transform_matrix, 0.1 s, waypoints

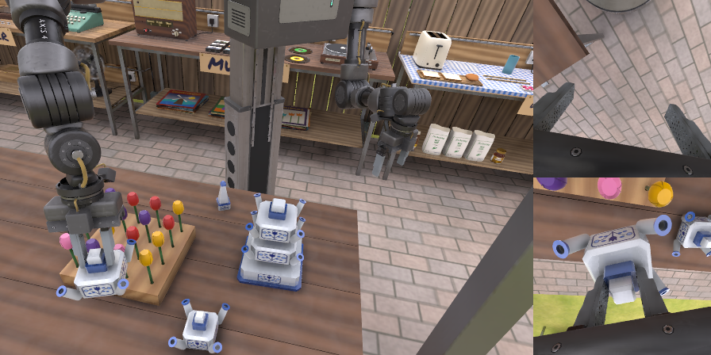R 400 -687 199, 26 -10 -96, 41 91 2, 33. L 440 125 154, 0 0 -100, 0 100 0, 110. Camera 882 -688 691, -64 50 -59, 57 82 7
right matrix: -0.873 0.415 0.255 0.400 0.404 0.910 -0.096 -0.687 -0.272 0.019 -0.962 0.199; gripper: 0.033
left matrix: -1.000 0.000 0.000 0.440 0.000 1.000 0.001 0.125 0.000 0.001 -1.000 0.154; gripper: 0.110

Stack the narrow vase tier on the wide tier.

right matrix: -0.961 -0.021 0.275 0.442 -0.010 0.999 0.043 -0.558 -0.276 0.039 -0.960 0.239; gripper: 0.024
left matrix: -1.000 0.000 0.000 0.440 0.000 1.000 0.000 0.125 0.000 0.000 -1.000 0.154
